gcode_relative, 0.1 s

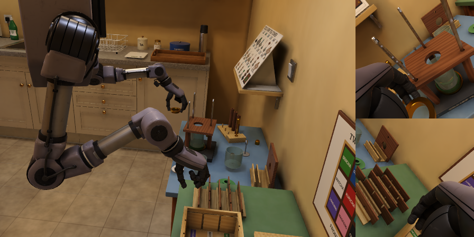R 345 -286 251, 2 -5 -100, 100 2 2, 24, tips 15 27 125, 22 66 125, 5 66 125, -11 40 66, -27 38 60. L 475 436 192, 0 -1 -100, -92 38 0, 51, tips 16 -11 125, 23 -77 125, 5 -77 125, -12 -43 55, -28 -40 51. Base. Camera 103 -1003 792, 24 88 -40, 97 -24 5

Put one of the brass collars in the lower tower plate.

T1 G91 G1 X0.0 Y0.0 Z0.0 A0.0 B0.0 C0.0 S23.4
T2 G91 G1 X0.0 Y0.0 Z0.0 A0.0 B0.0 C0.0 S35.9
M100 (base) -9.5 -13.6 -0.7
